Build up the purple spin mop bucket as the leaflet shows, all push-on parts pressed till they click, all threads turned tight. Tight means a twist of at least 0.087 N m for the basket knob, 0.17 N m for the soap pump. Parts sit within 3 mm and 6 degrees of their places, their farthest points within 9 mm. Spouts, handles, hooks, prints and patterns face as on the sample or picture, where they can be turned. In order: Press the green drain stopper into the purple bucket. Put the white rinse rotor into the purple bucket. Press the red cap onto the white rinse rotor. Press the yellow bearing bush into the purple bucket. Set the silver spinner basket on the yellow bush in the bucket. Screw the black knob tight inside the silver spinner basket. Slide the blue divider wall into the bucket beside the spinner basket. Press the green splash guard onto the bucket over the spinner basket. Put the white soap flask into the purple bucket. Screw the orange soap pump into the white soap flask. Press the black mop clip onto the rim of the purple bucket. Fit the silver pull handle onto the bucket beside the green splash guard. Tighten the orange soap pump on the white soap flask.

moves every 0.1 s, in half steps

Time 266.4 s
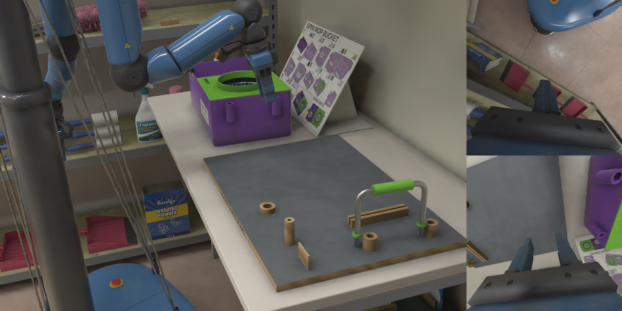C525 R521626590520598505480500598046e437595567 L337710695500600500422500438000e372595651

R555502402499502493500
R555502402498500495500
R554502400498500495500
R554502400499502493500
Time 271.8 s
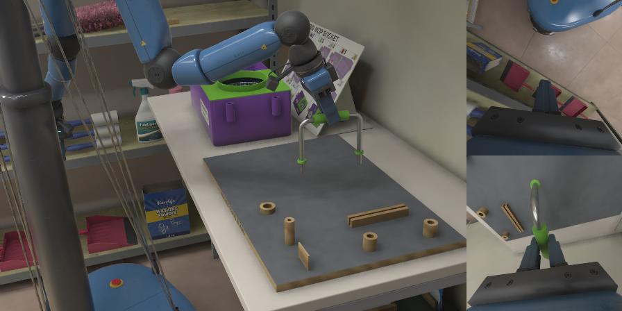C525 R552621540539592506482501598020e458592559 L337710695500600500422500438000e372595651

R455484601
R456484599502498501500
R457484600500498500500
R456484602500498500500
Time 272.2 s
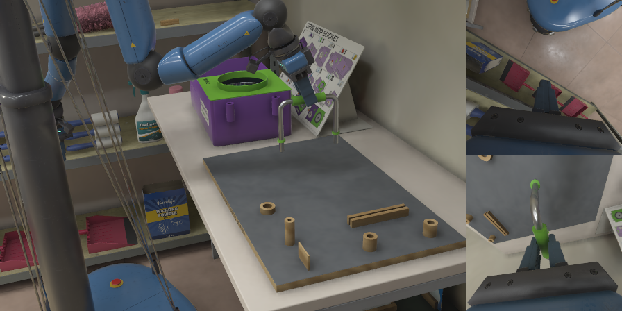C525 R542617563539592507481501598020e447595566 L337710695500600500422500438000e372595651

R456484602
R456484599502498501500
R456484599502496501500
R457486600
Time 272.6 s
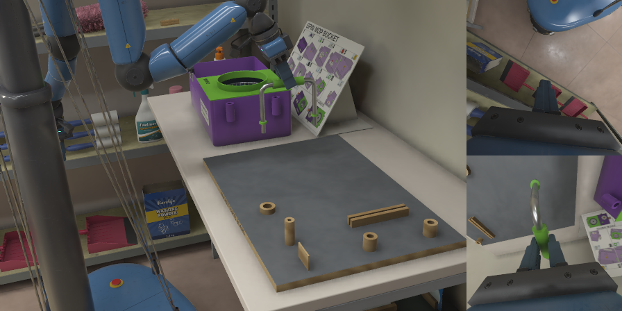C525 R532614585538592507479501598020e439595568 L337710695500600500422500438000e372595651

R457486600
R456486602
R458484602500498500500
R456484602
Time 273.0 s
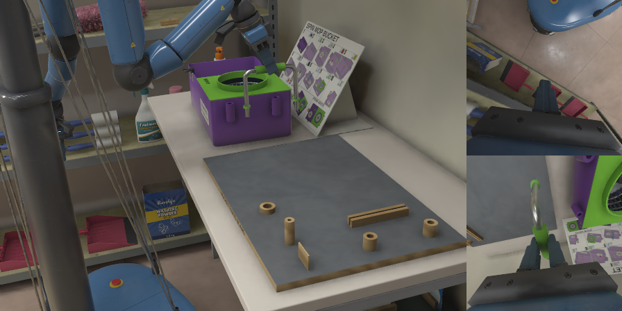C525 R522610607539592507479501598020e438595568 L337710695500600500422500438000e372595651

R457486600502498501500
R458488598
R462490591
R470494568500498500500
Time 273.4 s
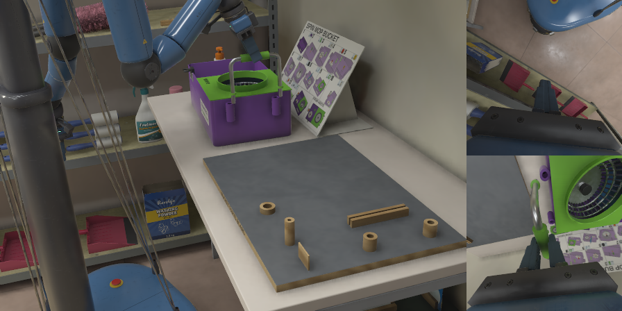C525 R513608627538592508478501598020e442595573 L337710695500600500422500438000e373595651

R482496542
R491498520
hold
hold
